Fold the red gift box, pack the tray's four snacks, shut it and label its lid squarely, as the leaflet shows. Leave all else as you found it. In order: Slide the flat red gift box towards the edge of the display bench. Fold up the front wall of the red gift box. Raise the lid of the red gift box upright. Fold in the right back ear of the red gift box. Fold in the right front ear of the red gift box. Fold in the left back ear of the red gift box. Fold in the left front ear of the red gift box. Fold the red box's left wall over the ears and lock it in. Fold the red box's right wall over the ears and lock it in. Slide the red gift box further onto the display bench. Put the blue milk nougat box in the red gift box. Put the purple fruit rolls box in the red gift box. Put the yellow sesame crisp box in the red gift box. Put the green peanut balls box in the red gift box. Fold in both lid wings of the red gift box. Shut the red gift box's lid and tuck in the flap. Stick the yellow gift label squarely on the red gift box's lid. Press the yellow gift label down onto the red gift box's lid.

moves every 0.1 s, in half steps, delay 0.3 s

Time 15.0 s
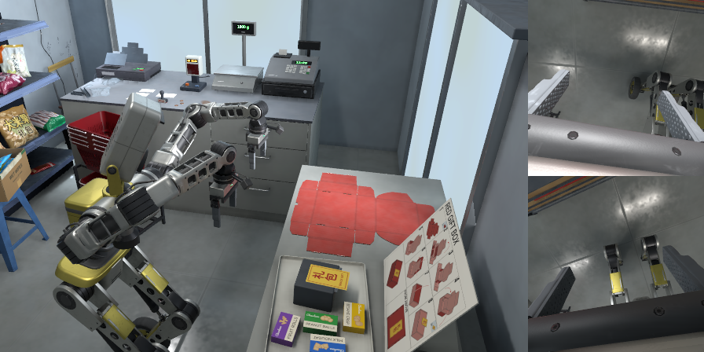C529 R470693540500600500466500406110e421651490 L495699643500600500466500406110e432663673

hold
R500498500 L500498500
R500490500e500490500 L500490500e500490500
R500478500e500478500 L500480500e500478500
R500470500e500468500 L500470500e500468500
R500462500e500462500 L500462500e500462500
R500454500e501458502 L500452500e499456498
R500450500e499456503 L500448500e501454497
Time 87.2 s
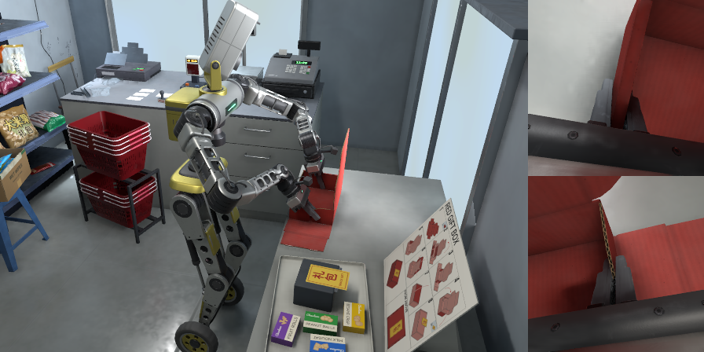C529 R550723580568571481472501404002e471671534 L562726640533594495472505404011e538674714

L498500501501500502500
hold
R502502495498502501528 L500500500500500500497
L500500500498500501500
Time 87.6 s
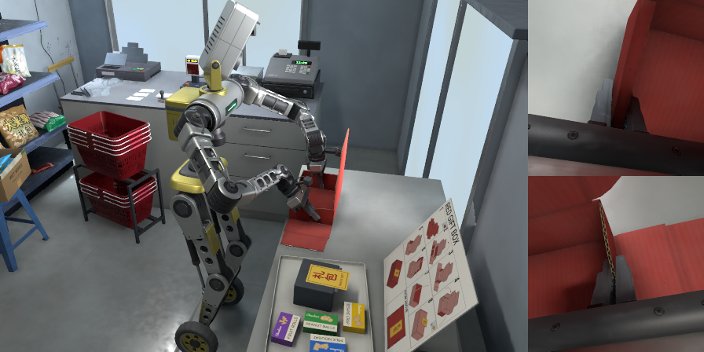C529 R550723580568571481472501404002e471671534 L561726640522598498472505404010e539673712

R501500497 L502500499495500503500
R497484504498500505500
R493462504501500511500
R487436501505500518500
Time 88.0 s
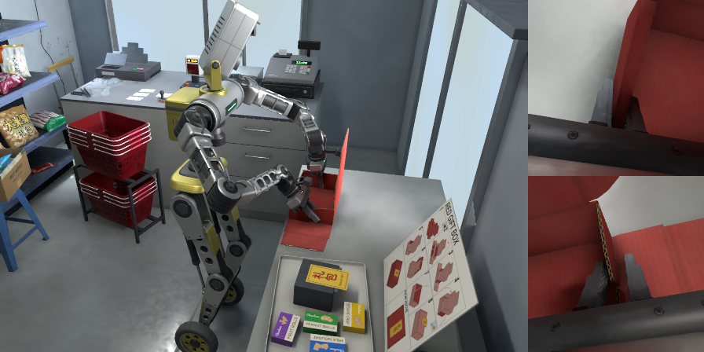C529 R550723580568571481472501404030e471671533 L561726640521598497472503404009e538673713

R480422493508500526496
R474438466509500532500
R468462435511500535492
R463478410514500538500e453454469
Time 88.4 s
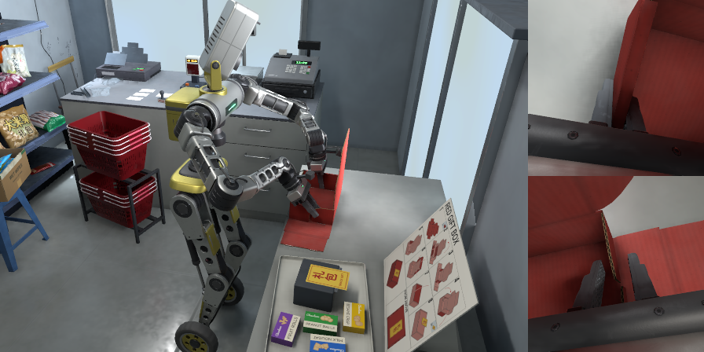C529 R549715580562576482471500404030e472666532 L561726640520598496472502404009e538673714

R460484401515500542491e452456472
R461488398515500542500
R462496404514500541491
R469526425510500531500
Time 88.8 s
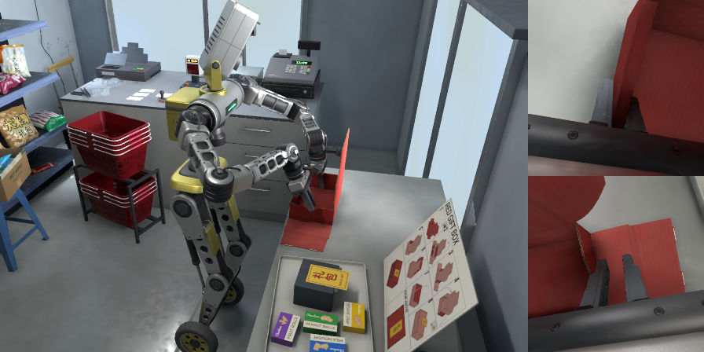C529 R542705567540591488472500404018e466656526 L561726640520598496472502404009e538673714

R480556447506500519500
R487580468503500510500
R492586482
R496574489
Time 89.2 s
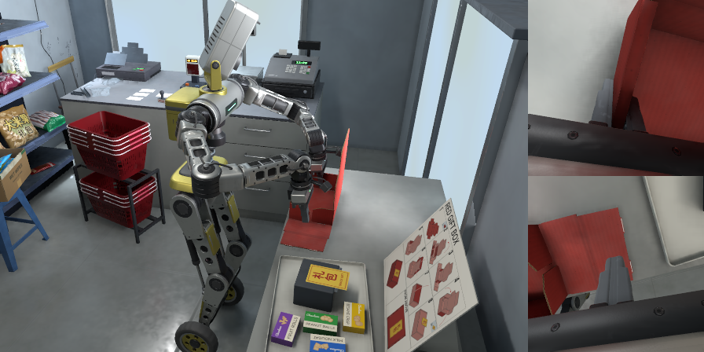C529 R535705547513599498471502404000e460652523 L561726640520598496472502404009e538673714

R498552492
R499526498
R500508500
hold
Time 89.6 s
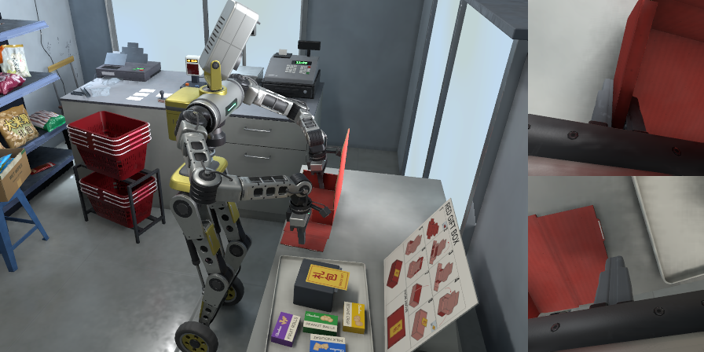C529 R532722542509600500471502404000e459657524 L561726640520598496472502404009e538673714

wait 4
R498498501
hold
hold
hold
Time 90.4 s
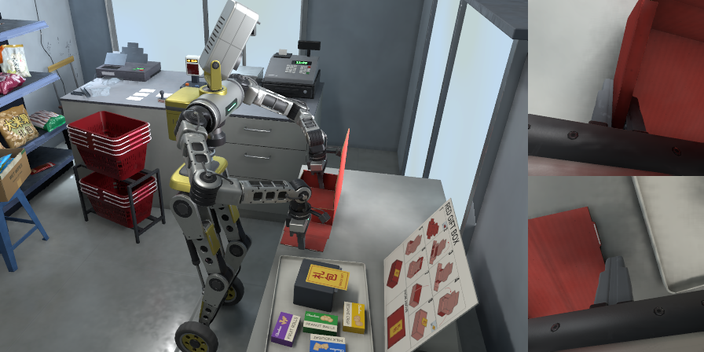C529 R532725542509600499471502404000e459658524 L561726640520598496472501404009e538673714

R501512502
R502522503
R502522508500498500500
R501514511
R502502512e507496501
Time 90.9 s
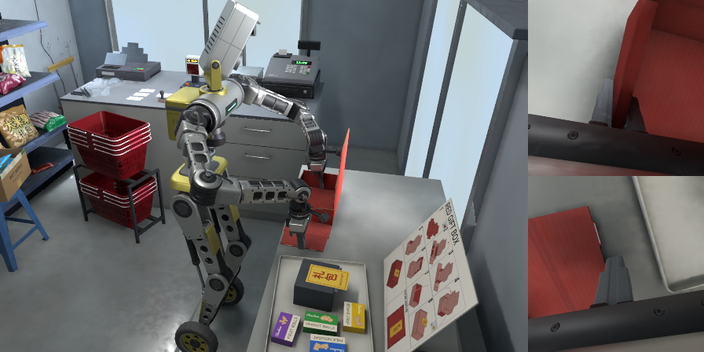C529 R532726542509600499471502404000e459659524 L561726640520598496472501404009e538673714

R505492513503500498510 Le502494503
R506476510510500497506
R504462516518498495500
R506456519529496486500
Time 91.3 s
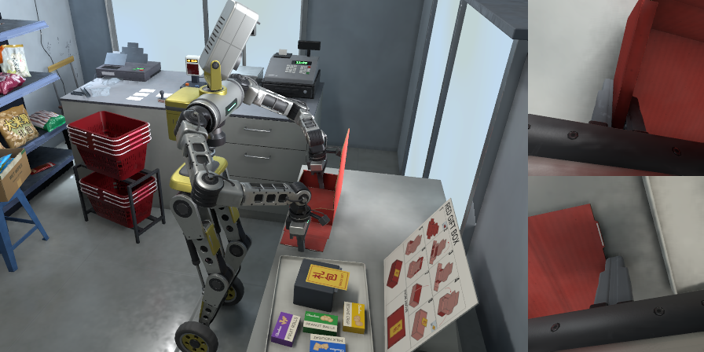C529 R533729543509600499472502404000e460659525 L561726640520598496472502404009e538673714

R508454523539494480506
R509458532546492476500
R512466537550492474500
R515480542549490473500
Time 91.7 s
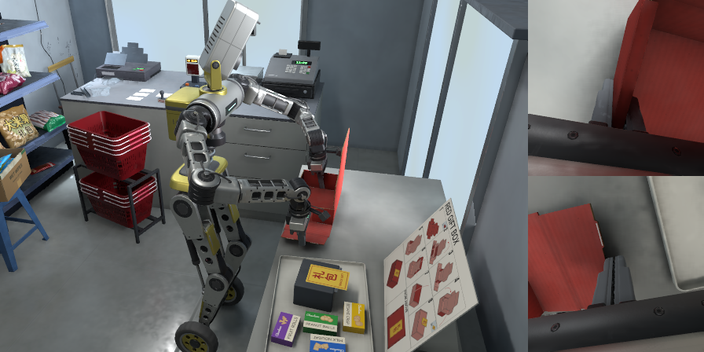C529 R533722545514598511473514405001e456657523 L562726641520598496472502404009e539673714

R514496545545490474500
R514520541530494481500
R512536537514498488505
R511526533504498491500
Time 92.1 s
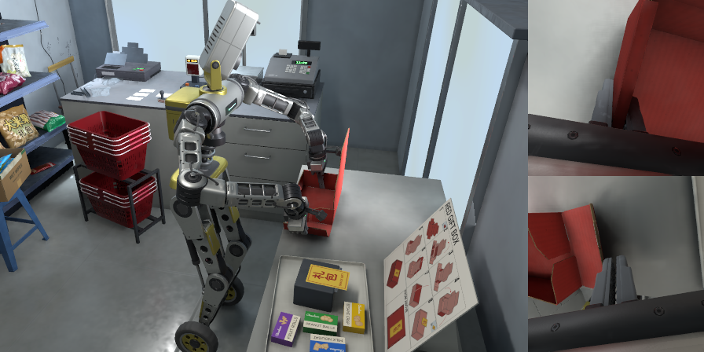C529 R536715552529585544484550415004e449658522 L561726640521598496472502404009e539673714

R511506533500498491524
R515484535499500489500 L498500497498500501500
R519470542499498487528
R525468548498498485500
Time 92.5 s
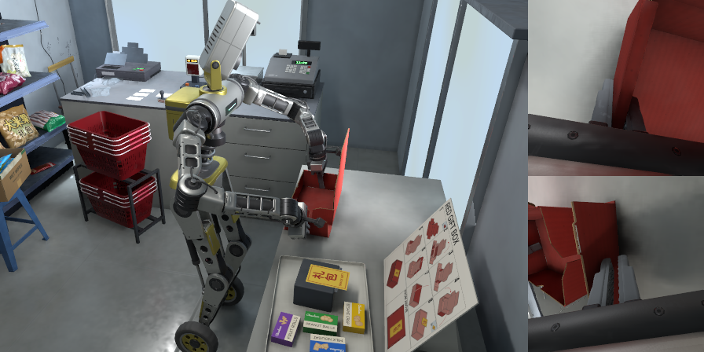C529 R538720559536574557493563422008e448662523 L561726640521598496472502404009e539673714

R524476555499498487509e517498502
R520482555500500491500
R513486555495502496496
R503492554493502499500
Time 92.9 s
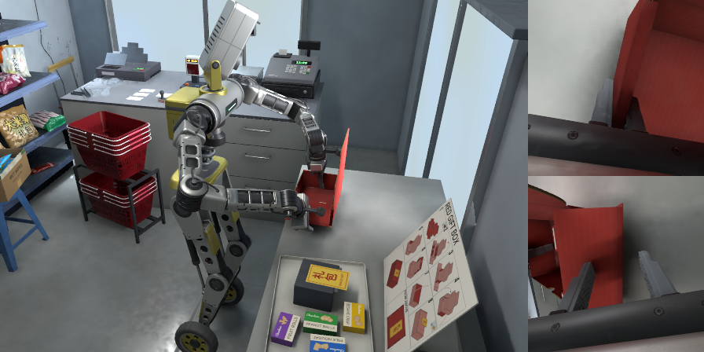C529 R542715568543571556500562422056e449663523 L561726640520598496472502404009e539673714

R495498549489504504488
R497502539479508507500
R501504530471512509492
R503510514467514511500
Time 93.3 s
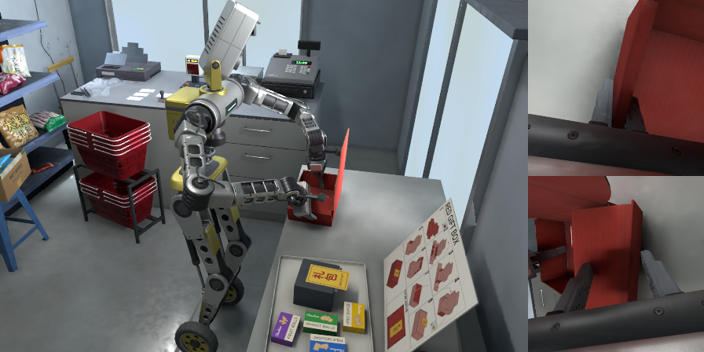C529 R545711580546571554502560420061e453662524 L561726640520598495471501404009e539673714

R505518504465514511496
R506524499465514511500
R506528499465516511500
R505532497464516513497e563504531
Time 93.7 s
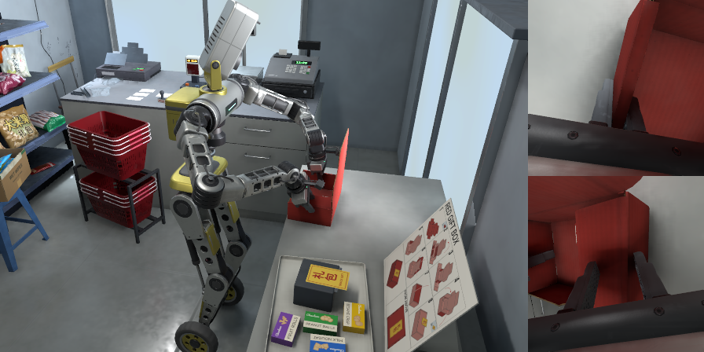C529 R545712586545582535491543410044e461661526 L561726640520598495471502404009e539673714

R504534495464514513500
R503538494463510512500
R504536491464506509497
R501524486472504507500
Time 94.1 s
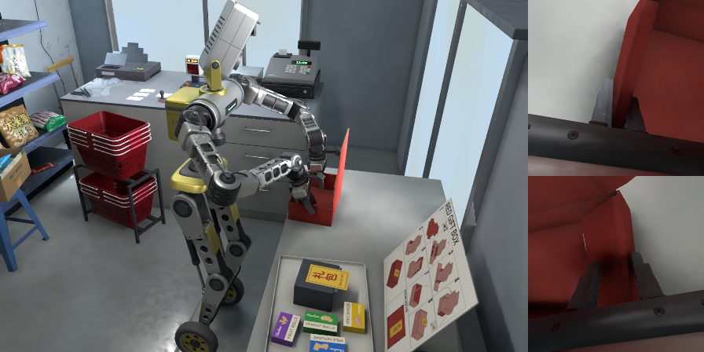C529 R546716586541591505477515404038e474662531 L561726640521598496471502404009e539673714

R498514488483500503488
R496506484494498497500
R495506482499500494490
R495506482503502494490
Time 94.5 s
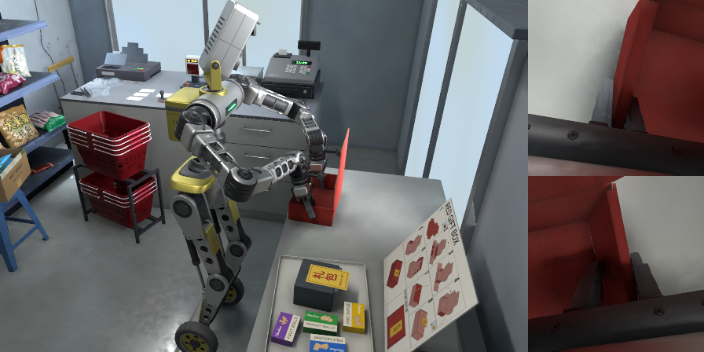C529 R547722584536591479471489405036e484664538 L561726640521598495472501404009e539673714

R497508486503502494490
R498508488500502496490
R497508490496502500491
R498508492494502501500
